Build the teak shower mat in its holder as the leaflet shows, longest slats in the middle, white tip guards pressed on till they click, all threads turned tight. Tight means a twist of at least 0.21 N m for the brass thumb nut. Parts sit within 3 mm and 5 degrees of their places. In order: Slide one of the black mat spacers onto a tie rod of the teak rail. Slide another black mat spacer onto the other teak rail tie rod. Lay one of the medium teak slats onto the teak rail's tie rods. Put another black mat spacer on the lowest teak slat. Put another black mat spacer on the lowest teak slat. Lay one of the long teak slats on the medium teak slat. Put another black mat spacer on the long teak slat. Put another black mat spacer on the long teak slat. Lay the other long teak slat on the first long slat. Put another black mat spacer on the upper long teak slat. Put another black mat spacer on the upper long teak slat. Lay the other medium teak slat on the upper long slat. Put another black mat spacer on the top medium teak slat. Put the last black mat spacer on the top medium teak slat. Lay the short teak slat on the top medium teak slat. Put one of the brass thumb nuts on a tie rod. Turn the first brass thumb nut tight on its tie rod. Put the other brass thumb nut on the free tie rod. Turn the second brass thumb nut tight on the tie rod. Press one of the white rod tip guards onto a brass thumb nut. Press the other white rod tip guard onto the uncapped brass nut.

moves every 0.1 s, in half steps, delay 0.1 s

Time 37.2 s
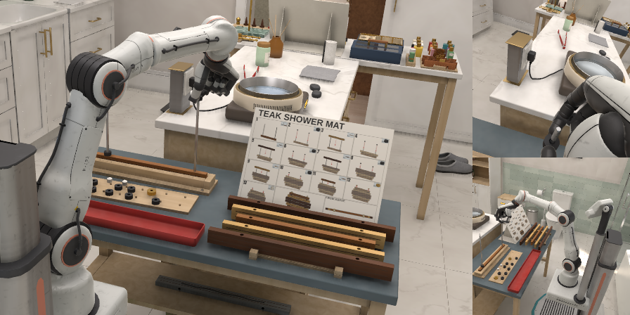C523 R476638670468594513536500593007t525545654i526584656m509564589r486561579l468559572e428588546

R500592498
R500598498
R499596496
R499596496
R500594498
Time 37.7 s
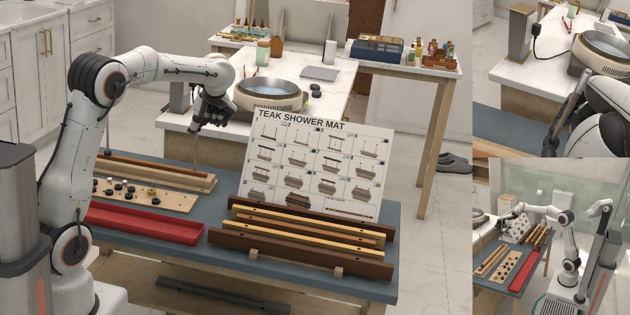C523 R476664670468594512536500593007t525545654i526584656m509564589r486561579l468559572e429588547

R500596498
R498592498
R498578498
R498560498
R498542498
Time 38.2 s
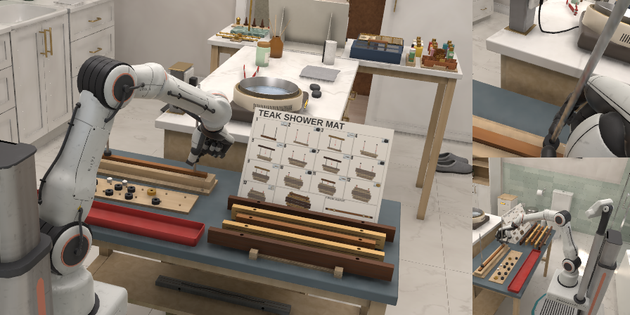C523 R476689670468594512537500593007t525545654i526584656m509564589r486561579l468559572e433591552

R500526498
R500510498
hold
hold
hold
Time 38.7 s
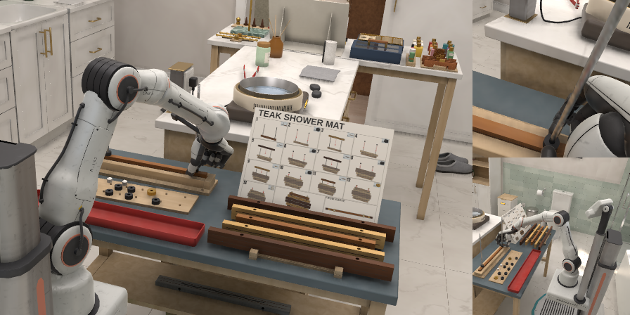C523 R476696670469594513537500593007t525545654i526584656m509564589r486561579l468559572e434592554

Rt500504499i500496498
Rt500501500i500499500
Rt500499500i500501500
Rt500499500i500501500
Rt500498500i500502500
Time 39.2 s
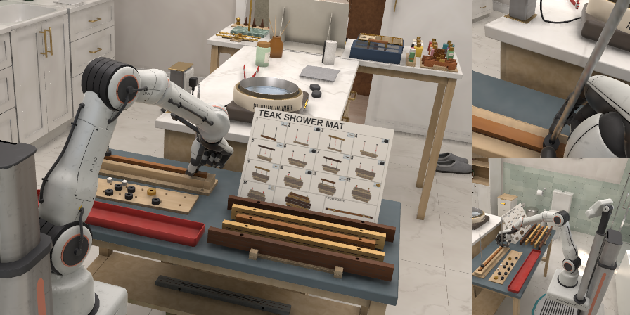C523 R476696670469594513537500593009t525544654i525585657m509564589r486561579l468559572e434592554

Rt500498500i500502500
Rt500494500i499507500m500499503r500499502l500499502
Rt500496500m500499508
Rt499498500m500497510r500497508l501497507
Rt500501500m500499510r500498506l501499504
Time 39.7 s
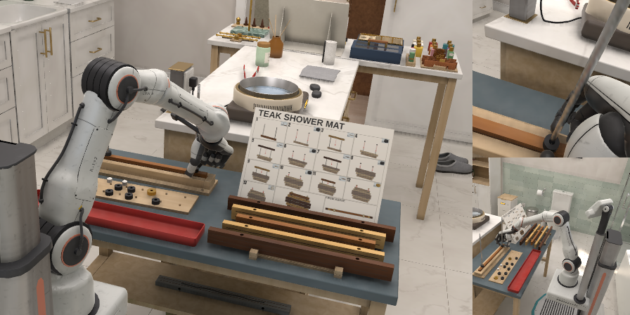C523 R476696670469594513537500593017t525539654i524593657m509562595r486560581l468558574e434592554

R500498498m500500508r500496506l502498508
R509490496r500498505
R521480490m499500503l501499505
R525474479r500500503
R520474465m500500501r500501502l500500502
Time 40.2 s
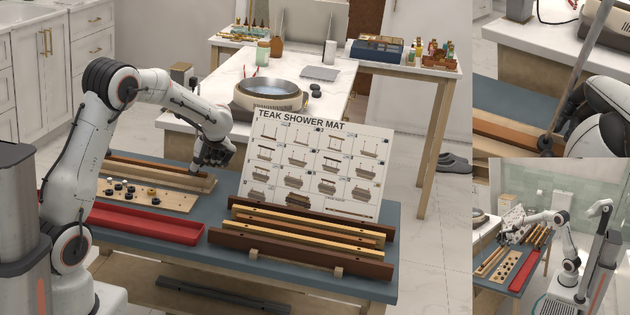C523 R479693668469594513537500593016t525540654i524593657m509562605r486556591l470555583e434592553

R503478449r500501502
R486484433r500501502
R478488422
R482486414498498498500
R503484419497496495500
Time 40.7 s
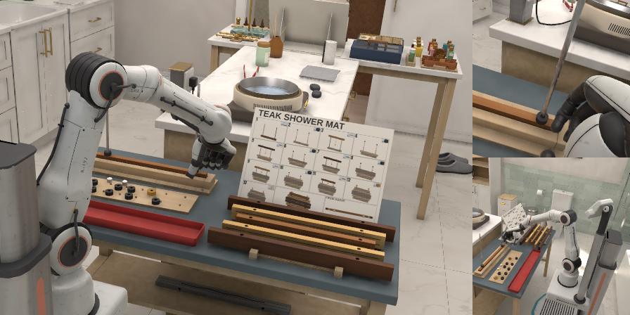C523 R477689652469594514537499593016t525540654i524593657m509562605r486557594l469555585e429587543

R526482428494496490500
R542480438492496488500
R546480447492496488500
R541484460494496489500
R529490471495496493500
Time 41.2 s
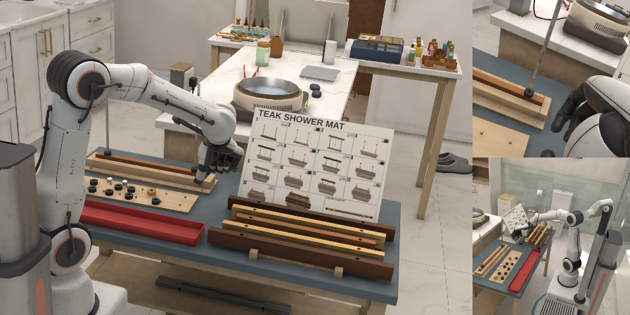C523 R486684634479597510535498594016t525540654i524593657m509562605r486557594l469555585e422584532

R514494485495498495500
hold
hold
hold
Rt500499502i500502502m500500501
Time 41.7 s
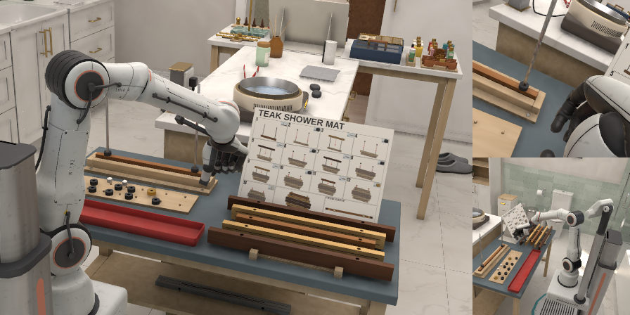C523 R489683632481598507534499594016t525540654i524593657m509562605r486557594l469555585e422584531

Rt500490511i499513513m499501516
Rt500475521i502533521m498513544
Rt500457519i507546516m498554565
Rt500459509i506535506m501582552
Rt497471500i507518499m502570524
Ri504506499m502532502
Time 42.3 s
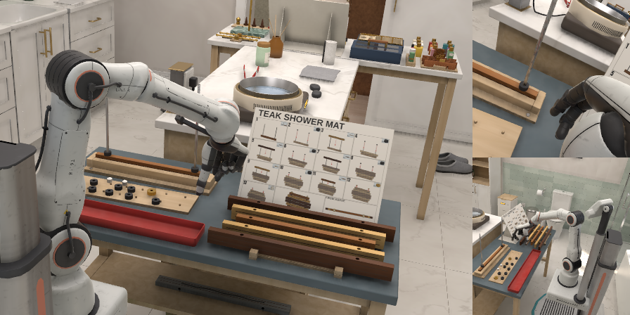C523 R489683632481598507534499594109t525497677i529642678m507612675r486557594l469555585e422584532

Ri503503499m501511499
hold
hold
R516498493t500508501i501497500m500494500
R534498485500498498500t500513501i501492500m500488500
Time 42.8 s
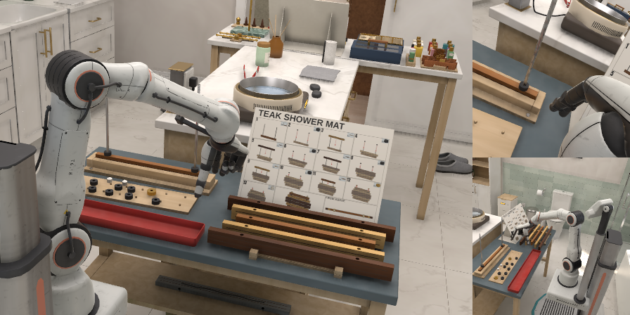C523 R489683632481598507534499594136t522485675i533646678m509649678r486557594l469555585e422584532

R559500474499498496500t500515501i500491499m500488500
R575500465497498493500t500512500m500488500
R589500460497498493500t499513500i500493499m500488500
R595500457498498491500t499513500i500489500m500488500
R600500456498498491500t500513500i500487500m500488500
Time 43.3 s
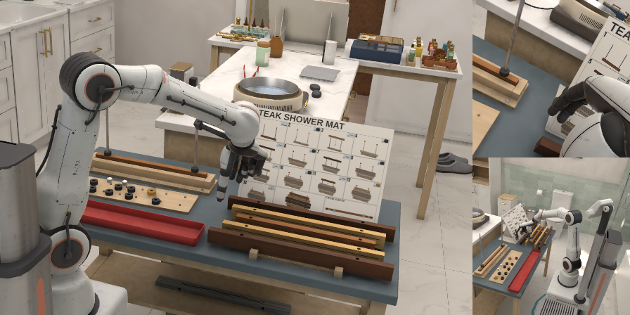C523 R505683624485599506532499595106t522505677i533633678m509630678r486557594l469555585e429585534

R598500456496500491500t500511500i500488500m500488500
R595500457496500491500t500509500i500488500m500488500
R595500457496498489500t500509500i500488500m500488500
R598500456496498489500t500508500i500488500m500488500
R595500457498498491500t500509500i500488500m500488500
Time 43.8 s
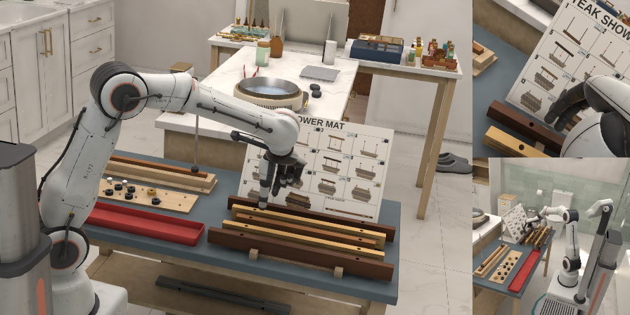C523 R532684612493600503530499595068t521522677i533612678m509611678r486557594l469555585e442590536

R591500458498498491500t500509500i500488500m500488500
R579500464498500491500t500509500i500488500m500488500
R561498472498500491500t500510500i500488500m500489500
R541498480t500510500i500495500m500495500
R519498490t500504500i500495500m500497500
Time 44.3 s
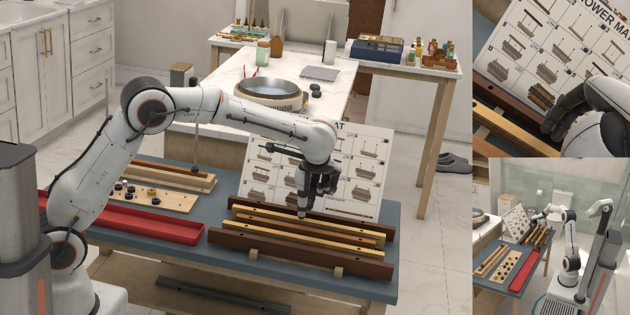C523 R556684602499600501529500596035t521536677i534593678m509591678r486557594l469555585e456597536

R505498497t500504500i500498500
Rt500502499m500498499r500500499l501500499
Rt501507498i500497499m500497499r500501497l501501497
Rt500501500i500499500m500499500r500501500l501500500
Rt500503500i500498500m500499500r500500499l500500499
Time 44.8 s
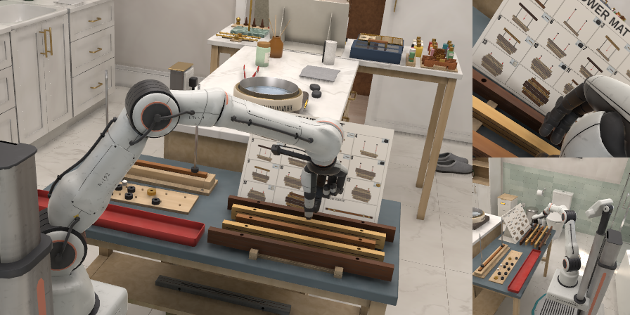C523 R558684600500600500529500596022t522545676i534588678m509587677r486557593l470556584e458598536

R496498501t500506499i500497499m500498499r500500496l500500497
Rt500499500i500501500m500502500r500500501l500500501
Rm500502501r500500503
R498496500r500500503
Rr500500501
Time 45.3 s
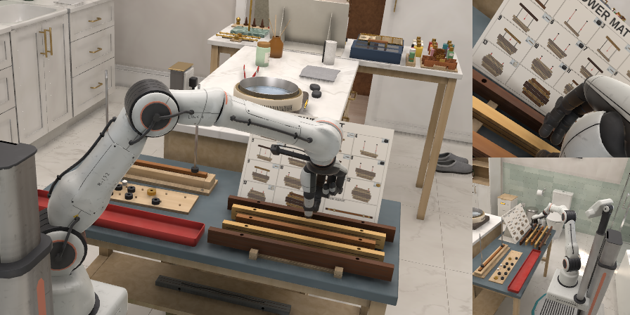C523 R558684600501600500529499596020t522546676i534587678m509588677r486557593l470556584e458598536

hold
R497504503
R498512510500498498500
R497522516
R497526516500498500500
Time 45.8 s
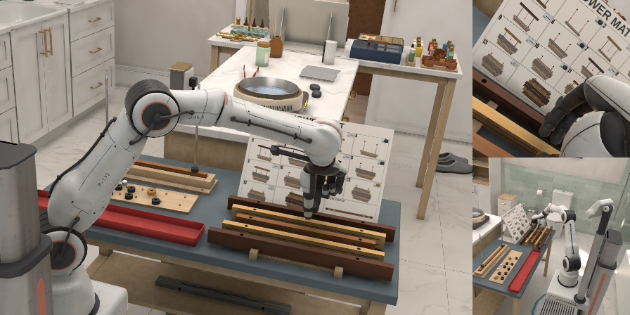C523 R558685601501600500528499596022t521545676i534588678m509588678r486557594l470556585e458598537

R497526512
R498522508
R497520503
R498518500
R498512500
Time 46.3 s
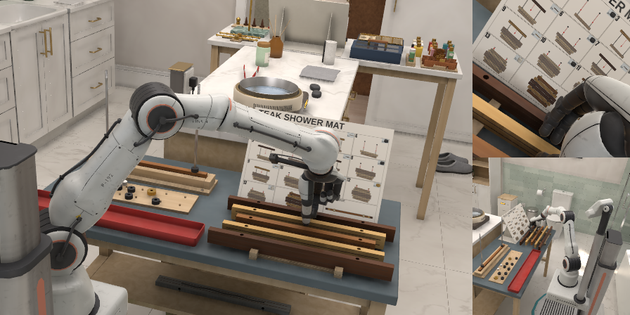C523 R558692604501600500527500596022t521545676i534588678m509588678r486557594l470556585e460600539

hold
hold
hold
Rt500504500i500496500m500496500
hold
R498500500i500495500m500499500
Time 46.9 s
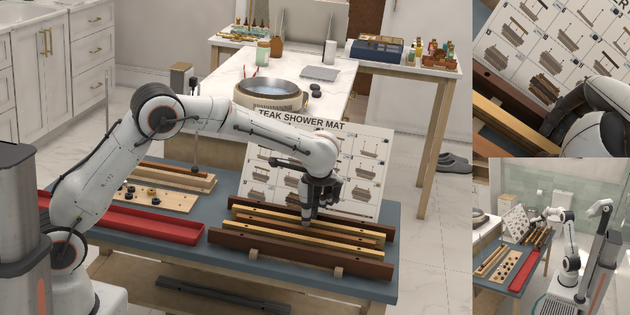C523 R558694604501600501527499596021t521545676i534587678m509587678r486557594l470556585e460600539

Rt500498500i500495500m500501500
Rt501511497i499495498m500494497r500500498l500500498
Rt502524492i498490496m499488495r500500496l500500496
Rt504535487i497485494m499484493r500500496l501501496
Ri497484494r500500496l501501496
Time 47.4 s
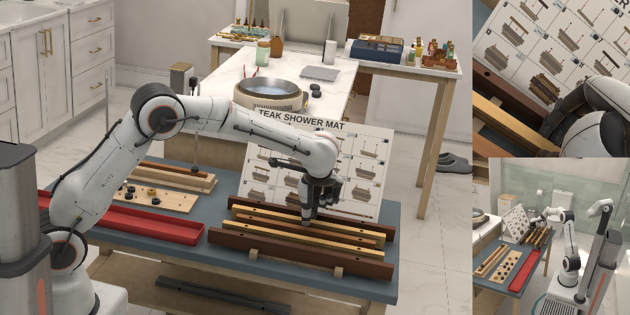C523 R558694605501600501527499596013t522549676i534583678m509583677r486557592l470556583e460600539

Ri497483494m499484493r500500496l501501496
Rr500500496
Rr500501496l500501497
Rr500501496l500501497
hold
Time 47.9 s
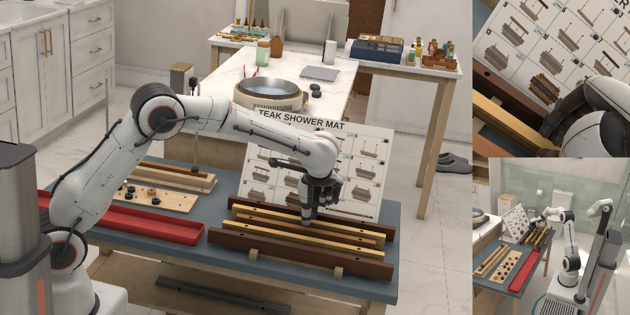C523 R558694605501600501527499596012t522550676i534583678m509583677r486557585l470557577e460600539

R498490498r499501497l500501497
R498478498
R498462500r499502498l500501498
R498452500
R494440501
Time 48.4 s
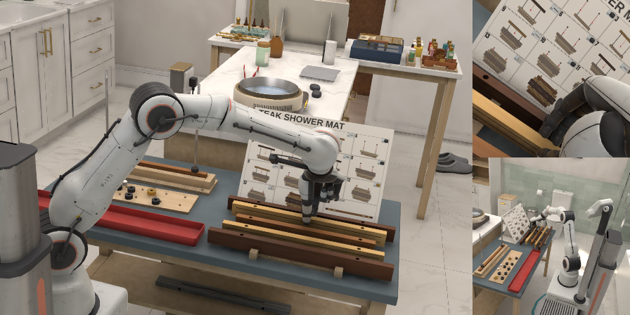C523 R558690604501600501527499596012t522550676i534583678m509583677r486559581l469559573e459600538

R487426505t503532487i497483493r500502499
R470420516
R447428527
R427438535
R418444539
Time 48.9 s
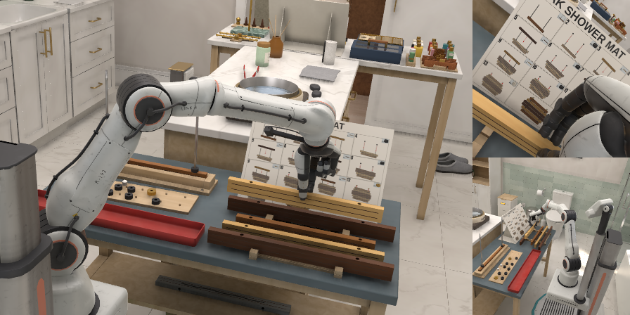C523 R552673608501600501527499596012t522550676i534583678m509583677r486561580l469559572e452595537

R415446543
R413448544
R413448542
R415448543
R415448543
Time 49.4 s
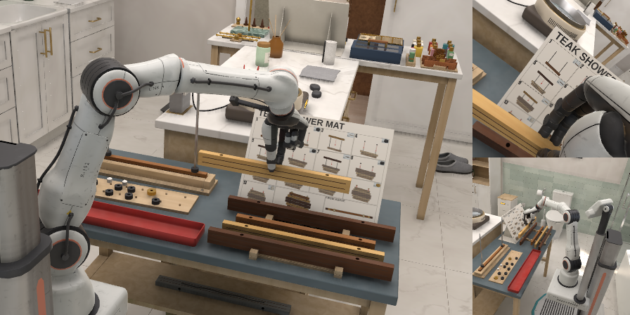C523 R529659620501600500528499596012t522550676i534583678m509583677r486561580l469559572e435587536

R415450541
R413448542
R415448543
R417450541
R415450541
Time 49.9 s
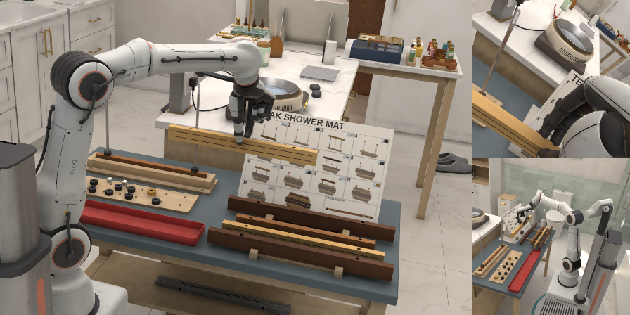C523 R506646632501600500527499596012t522550676i534583678m509583677r486561580l469559572e423584532

R415448543
R415448543
R415448543
R415448543
R415450541
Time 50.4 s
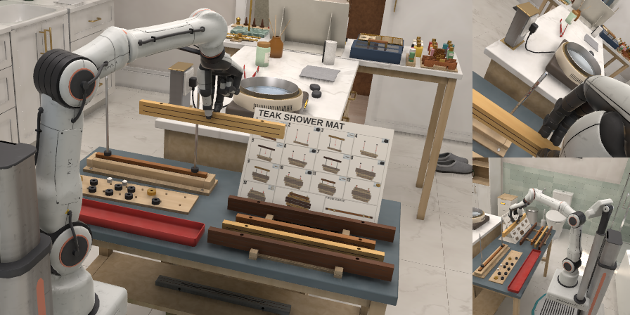C523 R484633644501600500527500596012t522550676i534583678m509583677r486561580l469559572e416583530

R415450541
R415450541
R415448541
R415450543
R417450543
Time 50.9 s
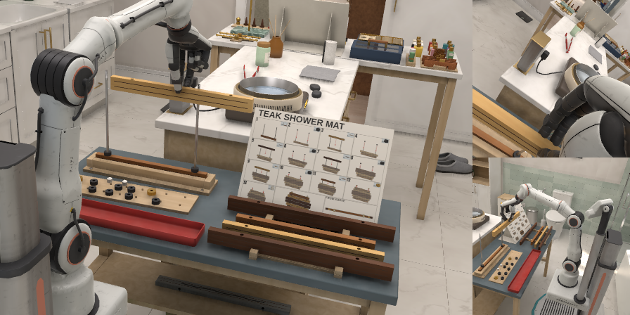C523 R461619656501600500527500596012t522550676i534583678m509583677r486561580l469559572e415583532

R420452546
R428456550
R443466557
R468480563
R489492559
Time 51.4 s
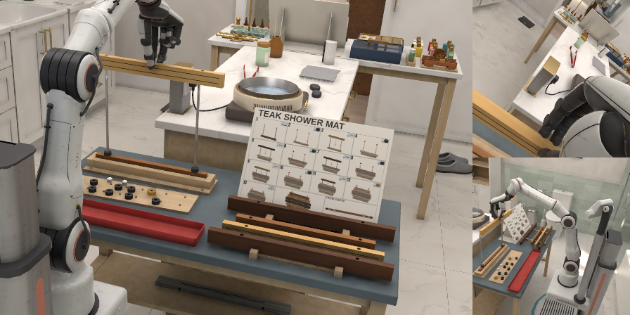C523 R441608670501600500527500596012t522550676i534583678m509583677r486561580l469559572e415586544

R502500547
R504500528
R504498511
hold
hold
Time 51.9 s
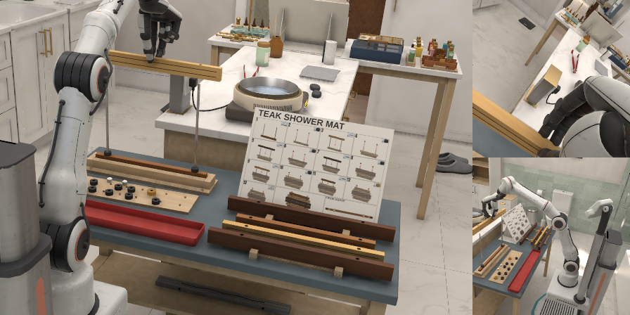C523 R440608681500600500527500596012t522550676i534583678m509583677r486561580l469559572e417591558

hold
hold
R503498497
R503498495
hold
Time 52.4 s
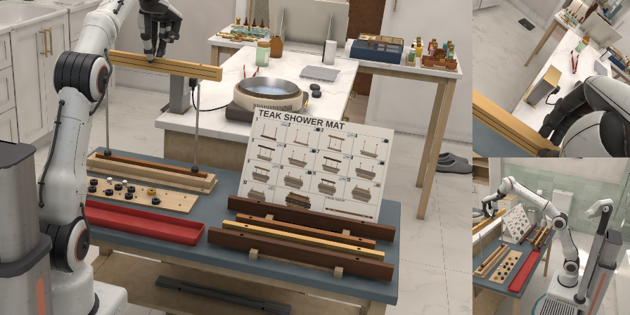C523 R440608681500600500527500596012t522550676i534583678m509583677r486561580l469559572e417590557

R503496497
hold
hold
hold
R499500496500502500500
R497504493500504500500
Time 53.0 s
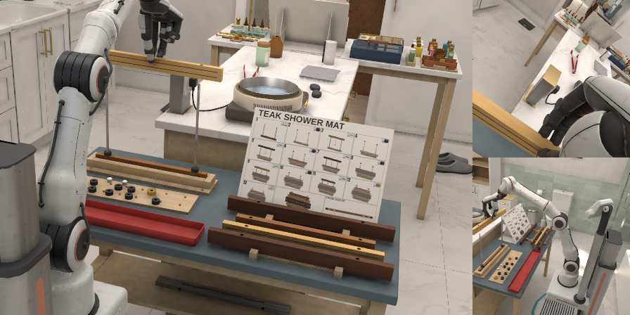C523 R440608680500600500527500596012t522550676i534583678m509583677r486561580l469559572e417590557

R497506493498502500500
R497508493
R497508495
R497506493
R499504494500498498500
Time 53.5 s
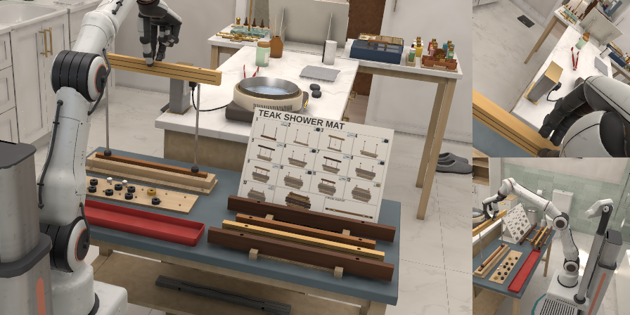C523 R439610679500600499528501596012t522550676i534583678m509583677r486561580l469559572e417589555

R499506496
R499508496500498500500
R500508498
R502506498
R501508496
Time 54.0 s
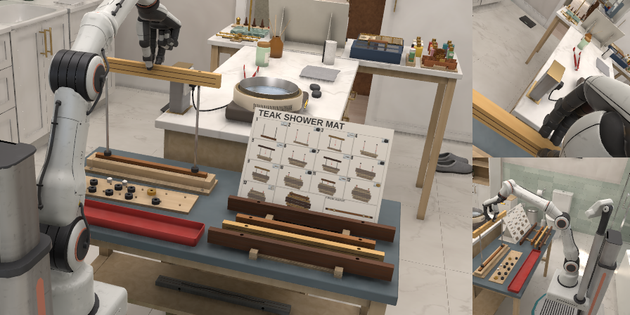C523 R439613679501600499527501596012t522550676i534583678m509583677r486561580l469559572e416589553

R501508496
R501506496
R500506498
R498508498
R498506498
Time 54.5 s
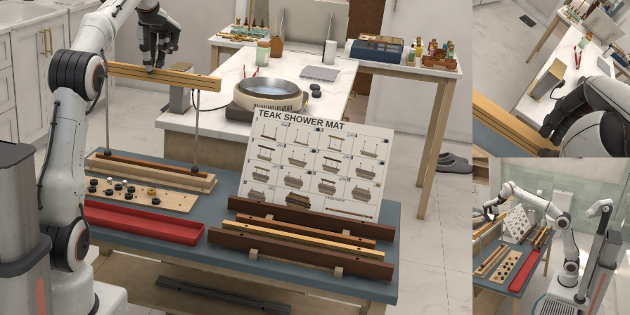C523 R439616679501600499527501596012t522550676i534583678m509583677r486561580l469559572e416588552

R501506496
R501508496
R500508498
R500506498
R501506496
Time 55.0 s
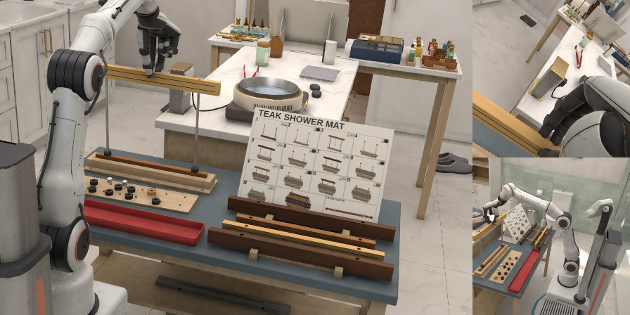C523 R439619679501600499527501596012t522550676i534583678m509583677r486561580l469559572e416588551

R501504496
hold
hold
hold
R500512498t504532487m499485493
R500532498
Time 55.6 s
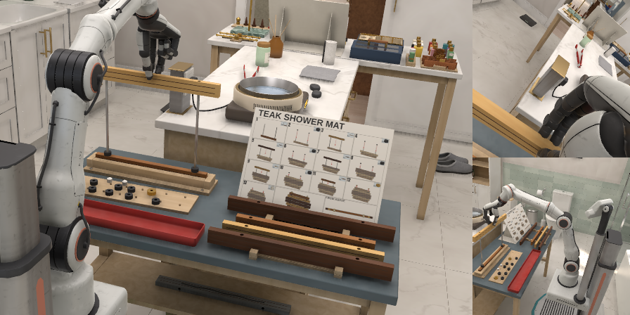C523 R439620679501600499527500596012t522550676i534583678m509583677r486561580l469559572e416587550

R500556498
R501570496500500500500
R501582496
R500584498
R500584498
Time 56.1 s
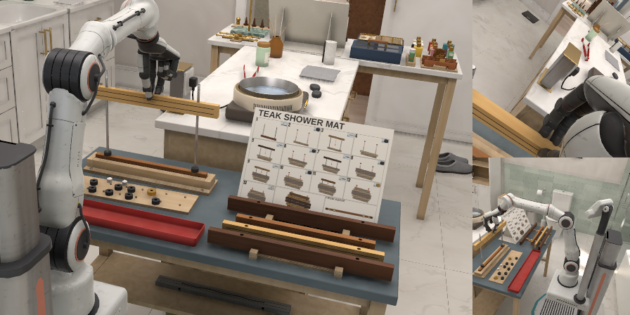C523 R439639679501600499527501596012t522550676i534583678m509583677r486561580l469559572e415586547

R500586498
R501586496
R501584496
R500586498
R500584498
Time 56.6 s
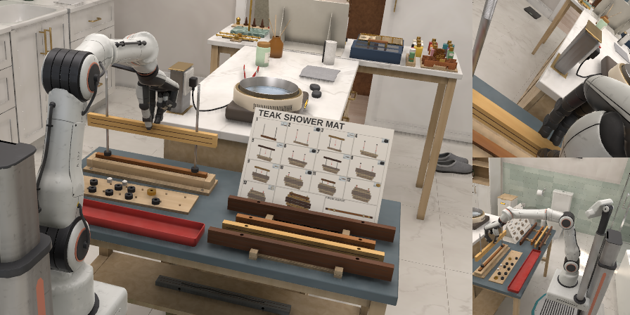C523 R440662679501600499527501596012t522550676i534583678m509583677r486561580l469559572e415586546

R498574498
R500556498
R500540498
R501526496
R500512498
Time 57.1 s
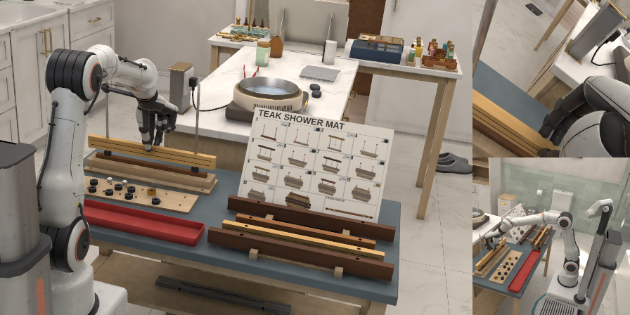C523 R440680679501600499527501596012t522550676i534583678m509583677r486561580l469559572e416587549

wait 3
Rt502516495i498491497m499492497
Rt500501500i500499500m500499500
Rt500499500i500501500m500501500
Rt500499500i500502500m500502500
Rt500499499i500502499m500502499
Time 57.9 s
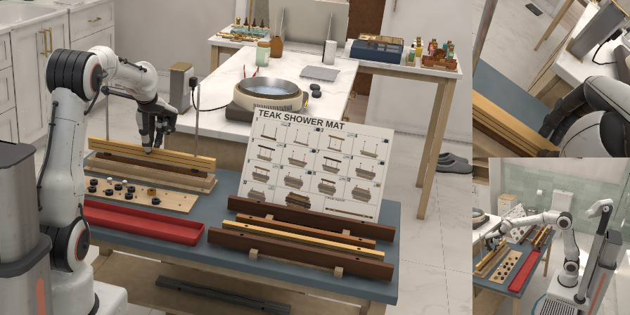C523 R440681679501600499527501596015t522548676i534584678m509584678r486561580l469559572e416587550

Rt500498500i500503500m500502500
Rt500492500i500507500m500507500r500497504l501498503
Rr500496505l501496505
Rt500495500r500497509l501498507
Rr500499507l500499505
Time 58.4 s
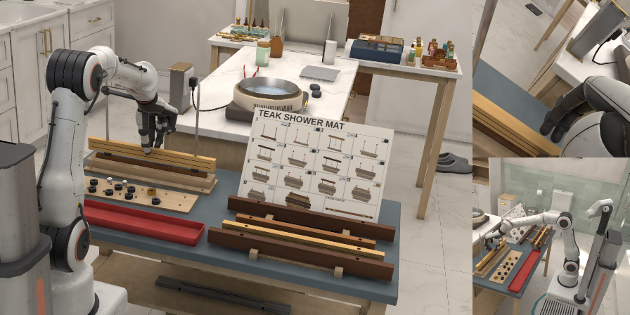C523 R440681679501600499527501596029t521541676i534591678m509591678r486558583l469557575e416587550

R500492498i500501500r500500506
R500482498r500500503l500500502
R499468494r500500503l501500502
R498458491l501500502
R496456489r500500502l501500503
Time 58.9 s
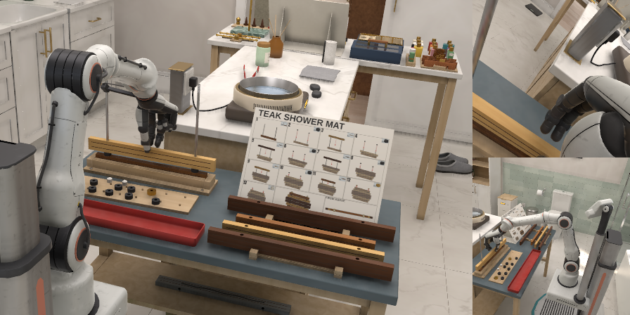C523 R439677679501600499527501596032t521540676i534593678m509593678r486557592l469556582e415587548

R497466487
R499478487
hold
hold
hold
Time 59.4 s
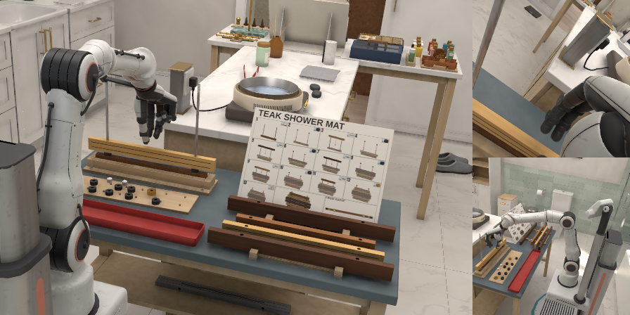C523 R439670677501600499527500596032t521540676i534593678m509593678r486557594l470556584e415586545

hold
Rt500499501i500503501
Rt500487503i499516504m498489492
Rt500469503i495535503m498471466
Rt500454500i494544499m499470442
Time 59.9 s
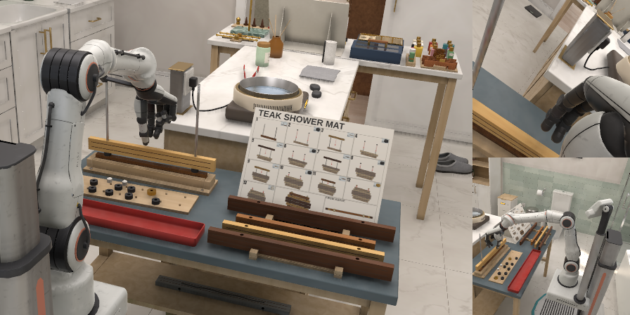C523 R439670677501600499527501596042t521532678i533605681m508585672r486557594l470556584e415586545

Rt501463497i491535495m501484448
Rt500475496i492519495m501500468
Rm501501486
Rm501500493
hold
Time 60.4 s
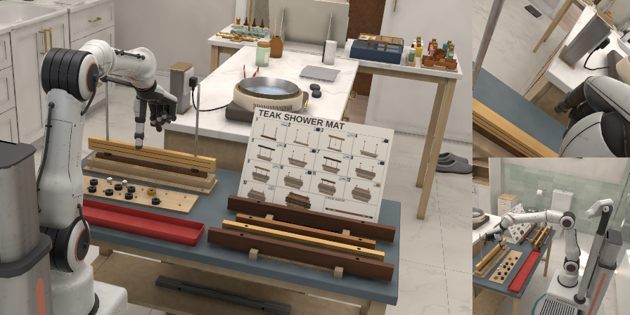C523 R439670677501600499527501596099t521485675i522648677m509562608r486557594l470556584e415586545

R498498489t500505501i500495501
R493498474t500511502i500489502
R488496452t500515501i500490501
R481496428t500513500i500489500
R481500410t500510500i500489500
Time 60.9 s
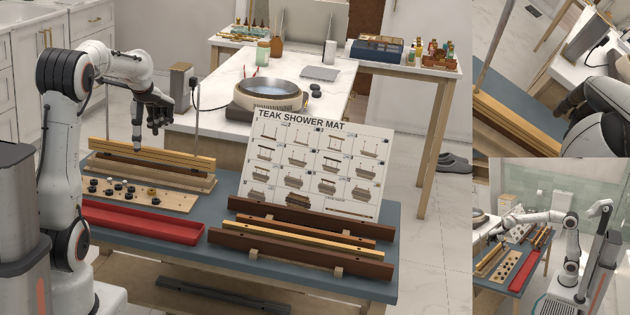C523 R437670670501600499527500596080t521498677i522636678m509562606r486557594l470556584e414585540

R485508400499500504500t500510500i500488500
R499526400502500511500t500512500i500488500
R518546408504500519500t500510500i500488500
R533560421503500523500t500510500i500488496
R540562437503500525500t500509496i500488488
